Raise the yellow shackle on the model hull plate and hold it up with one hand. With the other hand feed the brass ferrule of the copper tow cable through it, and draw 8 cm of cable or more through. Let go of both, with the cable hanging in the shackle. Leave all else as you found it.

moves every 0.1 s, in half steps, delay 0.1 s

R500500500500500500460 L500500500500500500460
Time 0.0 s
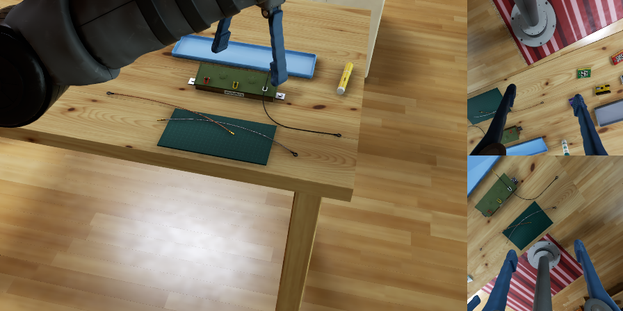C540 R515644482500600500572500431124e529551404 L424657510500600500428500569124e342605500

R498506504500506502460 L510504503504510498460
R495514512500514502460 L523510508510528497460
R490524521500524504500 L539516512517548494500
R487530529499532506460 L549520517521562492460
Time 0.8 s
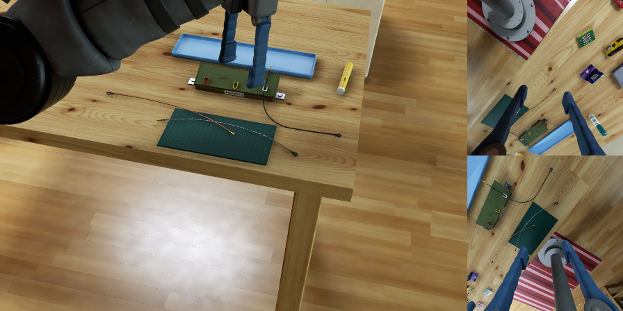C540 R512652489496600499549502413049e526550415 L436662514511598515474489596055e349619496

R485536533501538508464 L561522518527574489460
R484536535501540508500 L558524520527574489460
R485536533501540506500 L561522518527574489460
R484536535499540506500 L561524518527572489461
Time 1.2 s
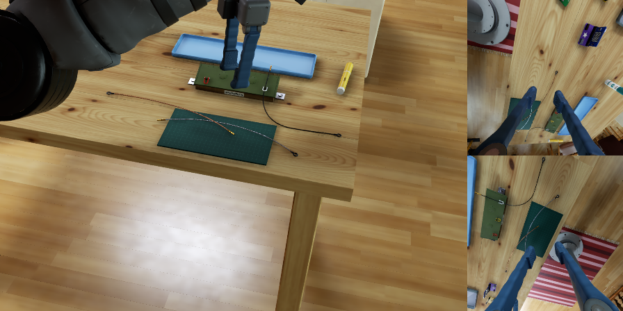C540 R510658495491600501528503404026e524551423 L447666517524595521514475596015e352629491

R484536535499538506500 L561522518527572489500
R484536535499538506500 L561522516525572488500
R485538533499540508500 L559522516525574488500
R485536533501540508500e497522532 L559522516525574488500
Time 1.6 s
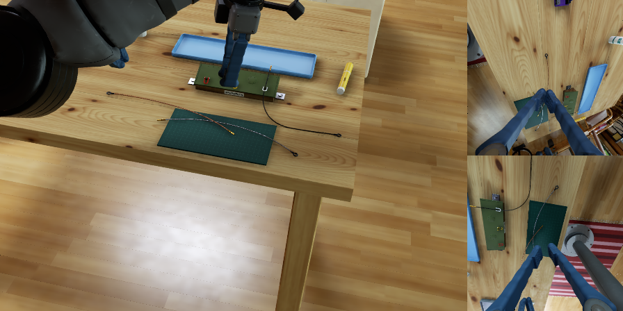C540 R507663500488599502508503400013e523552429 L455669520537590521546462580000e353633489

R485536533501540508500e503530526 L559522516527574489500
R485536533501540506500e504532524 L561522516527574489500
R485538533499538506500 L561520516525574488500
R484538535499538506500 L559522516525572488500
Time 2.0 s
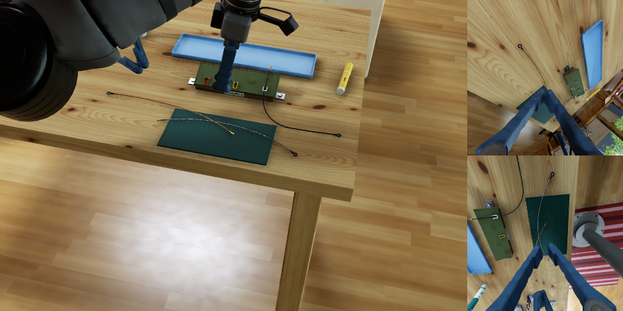C540 R505670505485599505484502401013e522556434 L465673522550585515572450548000e355635487

R484538535499538506500 L559522514525572488500
R483540532499538506500e497528528 L557522514525572488500
R477544530501532506500e497534528 L553530513523566488500
R467552525501524506500e495534532 L545544511519556490500
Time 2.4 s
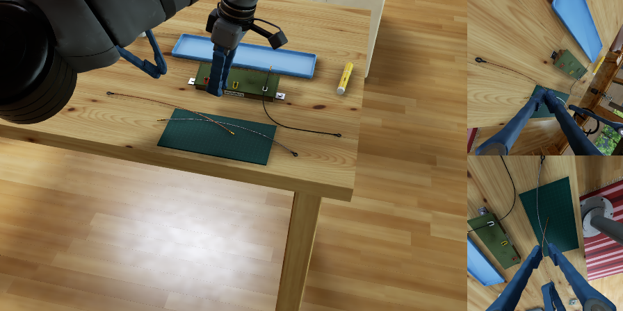C540 R502676511483598507463500407013e520559441 L475677525559581503581441507000e362634485

R464550519502516504500e486524537 L531554507515540491500
R465544513e484518535 L518554504509522495500
R475530508e488512523 L508542503
Re495506512
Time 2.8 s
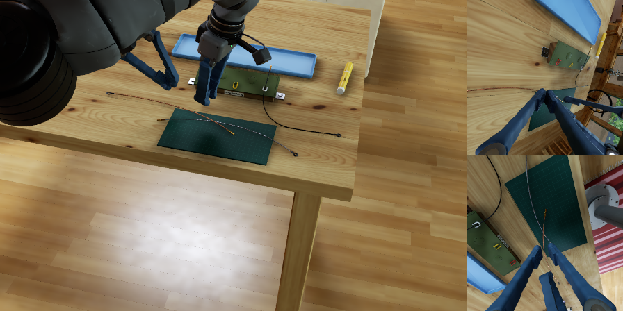C540 R496685514481598509454499411013e518565448 L480686526562578495577438484000e372632481

L500510502502500500500
hold
hold
R500500500
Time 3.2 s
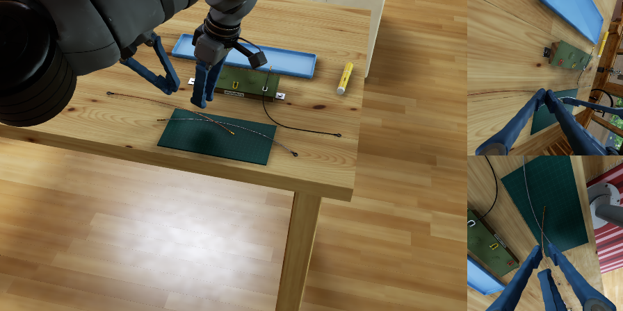C540 R495685514481598509455500411013e518565448 L480688526562579496577439483000e372632480

R500502500 L500506500
R498506500 L500528500
R496510502 L500548500
R494512501 L500552498
R494510501 L498538500
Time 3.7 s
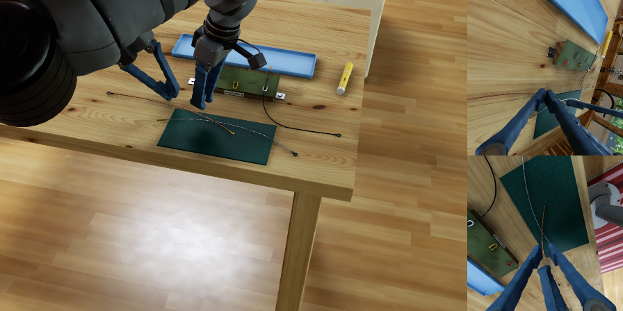C540 R494687514481598509455500411013e517566449 L480694526562579496577439483000e374633479

R496508502 L488518503500500500500e487502507
R496508502 L475508508
R496508502 L463504508
R496508502 L461504508
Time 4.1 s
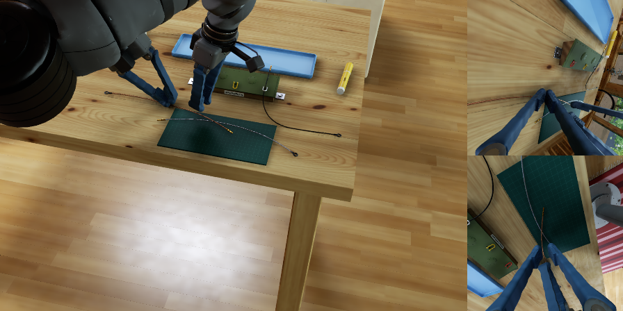C540 R494688515481598509455500411013e517566450 L478696527562578496577438483000e370635480

R496508502 L459504508
R496508502 L463504506
R496508500 L480504494
R496508500 L502504480
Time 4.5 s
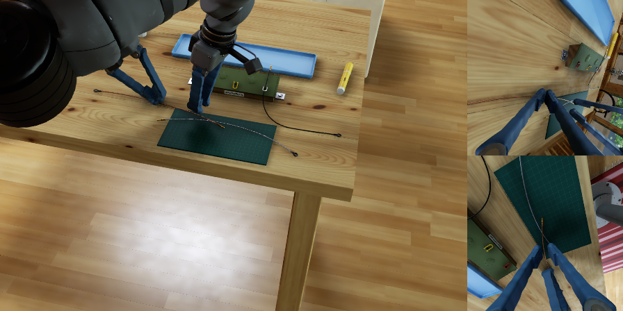C540 R493689515481598509455500411013e517567450 L472696528562578496577438483000e365637482

R496508500 L517504468
L528504465
R498506502 L537504470
L542504478
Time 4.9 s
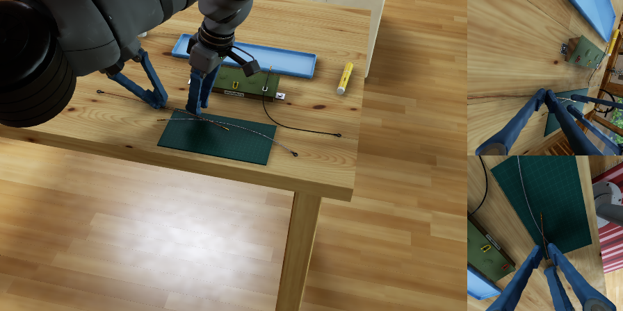C540 R492691515481598509455500411013e516568451 L475696523562579496577439483000e365639481

R498504502 L540504484
L533504489
R498502500
R500502500 L510504497
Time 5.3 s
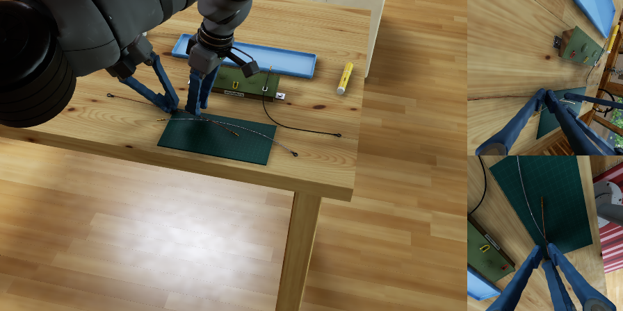C540 R492691515481598509455500411013e516568452 L481696521562579496577439484000e371636479

hold
hold
hold
hold
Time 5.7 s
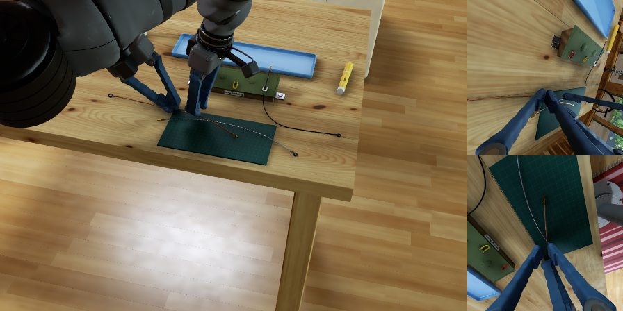C540 R492691515481598509455500411013e516568452 L481696521562579496577439483000e371636479

hold
R500502498500502500500
R503506490500508500500
R506512482500514500500
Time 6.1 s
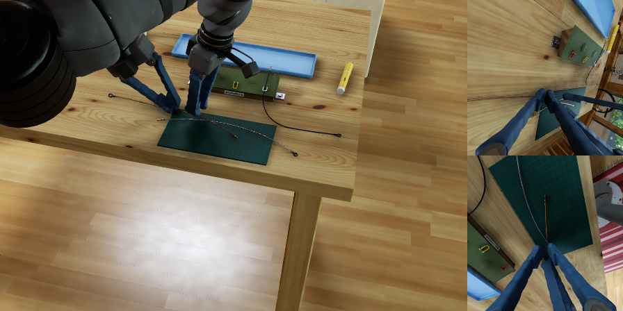C540 R492691515481598510453500412013e516568452 L481696521562579496577439483000e371636479

R506520484
R503524490500508500500
R500520496
hold
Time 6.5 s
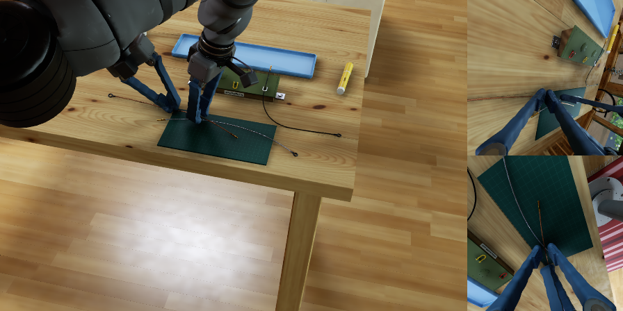C540 R493695512482598511449500414013e516568452 L481696521562579496577439483000e371636479

hold
R500500500500500500487
hold
R500502500
hold
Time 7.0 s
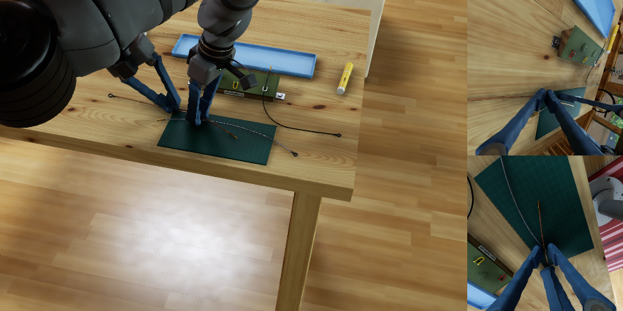C540 R493695512482598511448500414013e516568452 L481696521562579496577439483000e371636479

hold
hold
hold
hold
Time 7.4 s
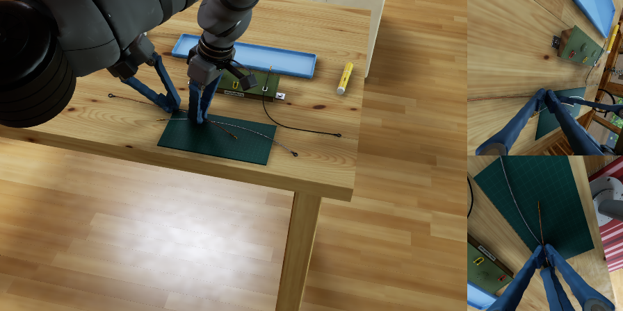C540 R493695512482598511448500414000e516569452 L481696521562579496577439483000e371636479

hold
hold
L502502498
L498490498
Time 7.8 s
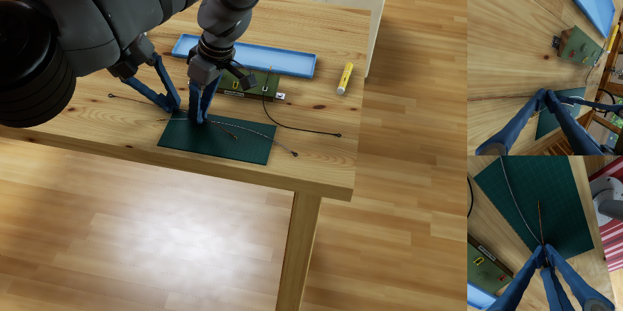C540 R493695512482598511448500414000e516569452 L481696521562579496577439483000e371636479

R500498502 L492476499502500498516
R500484500 L482462496508500497500
R500466500 L475456491517500496500
R500448500 L472456481525500494500e417524526
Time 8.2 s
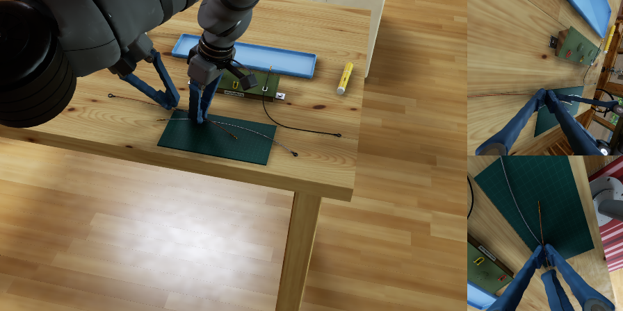C540 R493695513482598511448500414000e516568452 L480693521562578497577438483000e368637480

R500440500 L471456473533500491500
R500446500e506472477 L469458467537502490500
R500460500e508484479 L470458463539502490500
R500478500e507494487 L472458463539502490500
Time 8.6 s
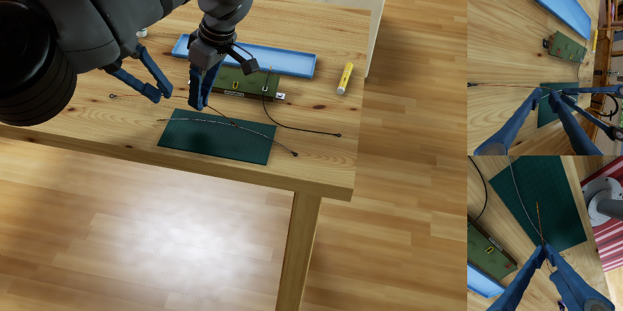C540 R493686512482598511448500414000e517563448 L475685517565575511574439472016e353642484

Re505500494 L473458467537502490500
L477466474531500491500
L484476480523500494500
L491486489513500495500
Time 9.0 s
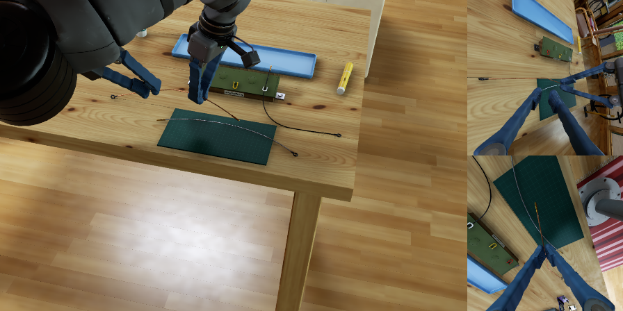C540 R493683512482598511448500414000e518562447 L470678511570566528571443457016e342648482

hold
hold
hold
hold
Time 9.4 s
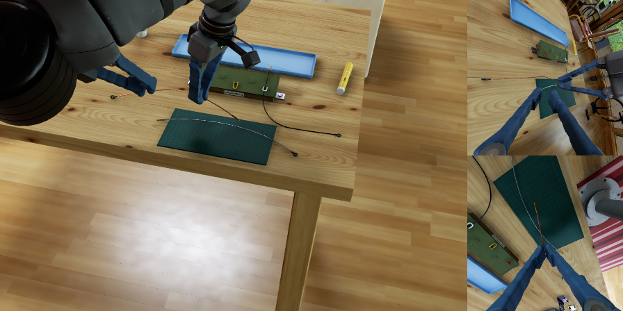C540 R493683512482598511448500414000e518562446 L469676510571564530570444455016e341649482

hold
hold
hold
hold
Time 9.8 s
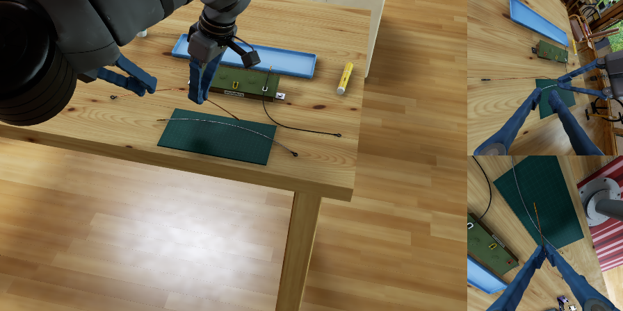C540 R493683512482598511448500414000e518562447 L469676510571564530570444455016e341649482

hold
hold
hold
hold
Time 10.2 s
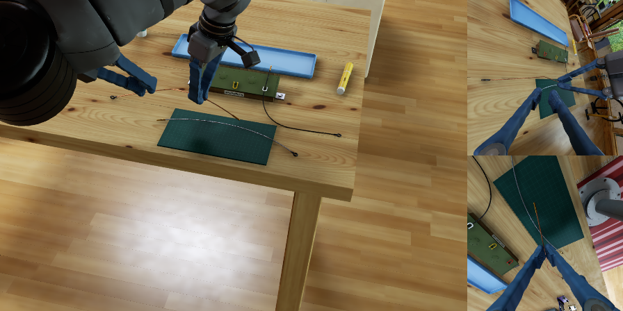C540 R493683512482598511448500414000e518562447 L469676510571564530570444455016e341649482

hold
hold
hold
R505500494500488500500 L505500494502500498500
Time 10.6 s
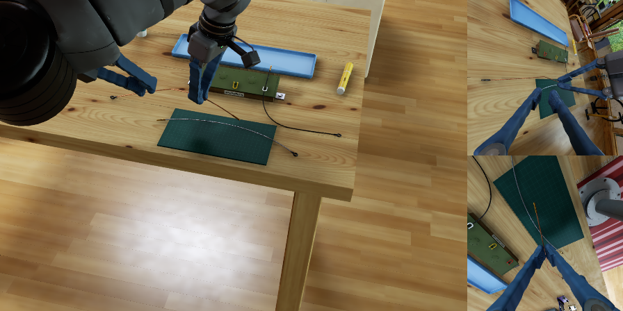C540 R493683512482598511448500414000e518562447 L469676510571564530570444455016e341649482

R507502487500476500500 L507500489506500497500
R512504481500464500500 L512500483508498497500
R515506475500458500500 L512500481508498497500
R515508475500456500500 L512502479509498495500
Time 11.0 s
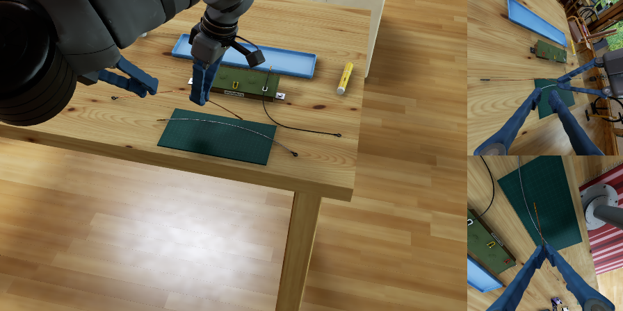C540 R494683510481598508461500408000e521565444 L470676509572562532569444454016e342651480

R515508473500454500500 L512502479509498493500
R515508473500454500500 L514502477511498493500
R517506474500454500500 L517502474511498493500
R517506474500454500500 L519502472513498493500
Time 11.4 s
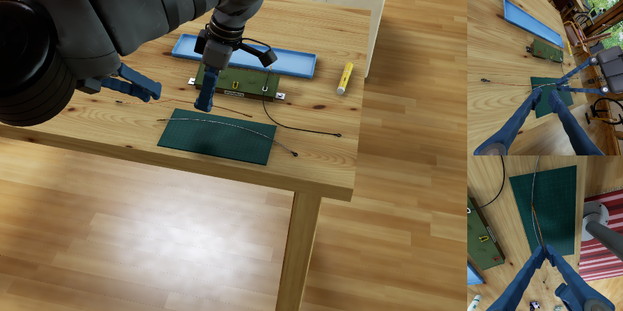C540 R497685506479598503487500401000e524569441 L472677505573558536568445451016e343654477

R515506475500454500500 L517502472513498493500
R512506477500454500500 L517500474513498491500
R510506481498454500500 L517500474511498491500
R507504487498454500500 L517500474513496491500
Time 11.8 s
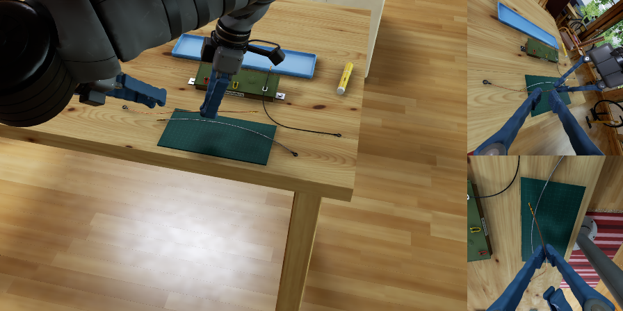C540 R499686502479598497514500401000e526572439 L475677500575552541566445448016e344659472

R503502492498454500500 L517502474513496493500
R501500494500454500500 L517502474513496493500
R501500494500454500500 L518502476511498493500
R501500494500454500500 L518504480511498493500
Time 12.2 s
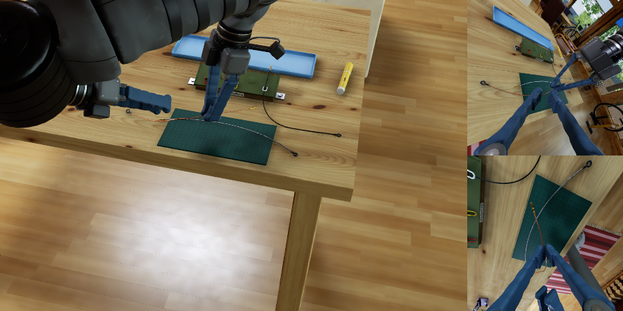C540 R500686500481598491540500408000e526573440 L478677496576546546565447446016e347663467

R501502494500452500500 L520506482509498493500
R501502494500454500500 L519506486509498495500
R501502494500454500500e490496515 L521508490509500495500
R502500496500454500500e490494515 L520510496506500497500
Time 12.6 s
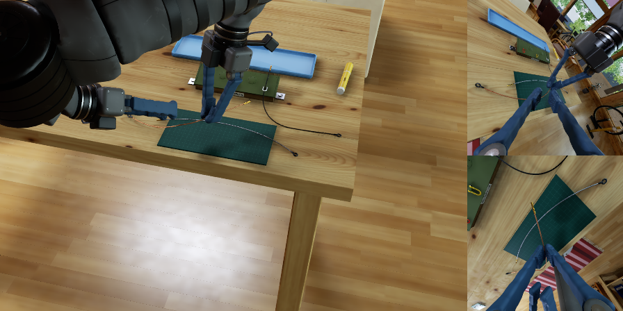C540 R500686499484598487561500421000e525574441 L481678493577541549564447444016e348665464

R500500496500454500500 L520512500504500496500
R498496504500454500500 L520512504
R491490511500456500500 L518512504
R483482524500458500500 L513510507
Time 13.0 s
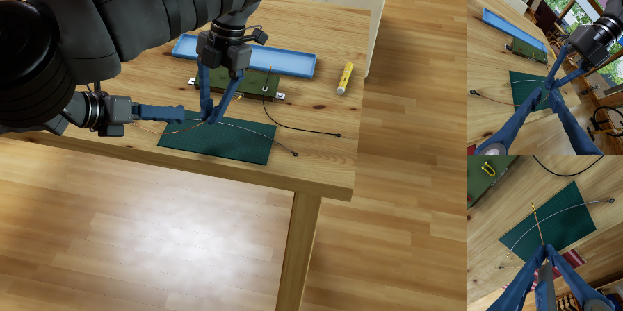C540 R500686499488598483580500440000e524574444 L485680493578538550563448442016e351665462

R479476534500462500500 L511510507
R479478534500468500500 L509506507
R483482528500476500500 L508506505
R490490515
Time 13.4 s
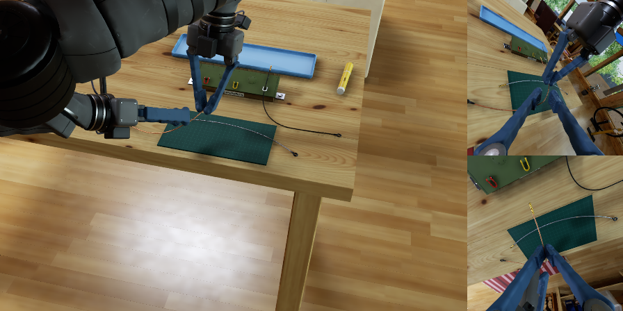C540 R497683504492598481592500460000e520573449 L487681494578538550562448442016e353665462

R495494508500494500500
hold
hold
hold
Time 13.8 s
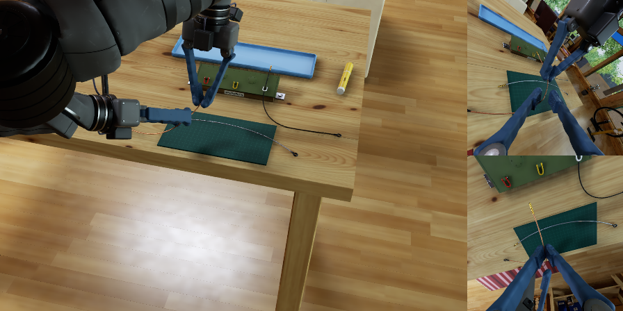C540 R496681506493598481594500465000e518572451 L487682494578538550562447442016e353664462

hold
hold
hold
hold
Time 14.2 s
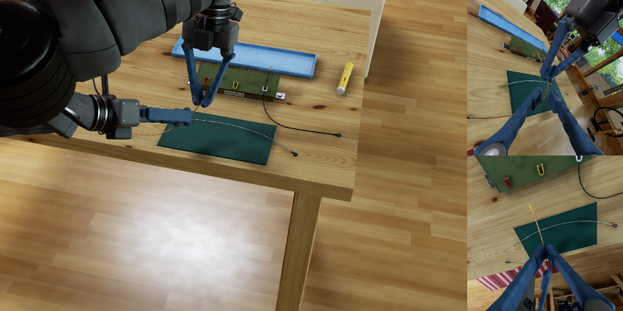C540 R496681506493598481594500465000e518572451 L487682494578538550562447442016e353664462

hold
hold
hold
hold
